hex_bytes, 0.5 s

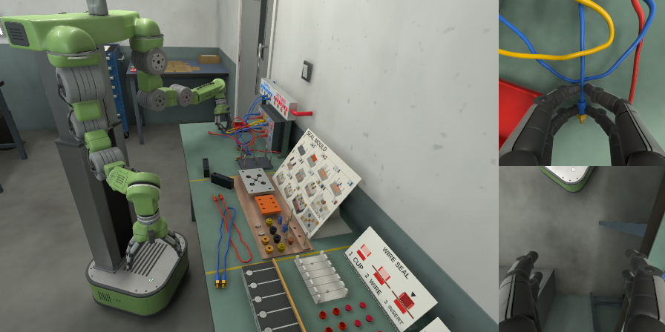R -245 703 595, 0 100 0, 93 0 36, 126, tips 18 -74 147, 18 74 147, -18 74 147, -18 -74 147. L -103 723 1582, 19 93 -32, -86 0 -52, 2, tips 19 9 148, 18 -9 148, -18 -11 146, -18 11 147. Base. Camera 756, 3 52 85, 100 -6 0

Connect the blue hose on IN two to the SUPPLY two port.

8008008008008008000008008008008008008008008008008008008007FE7FB6FB7F7800816FFF800800800800800800800800800800800800800800800
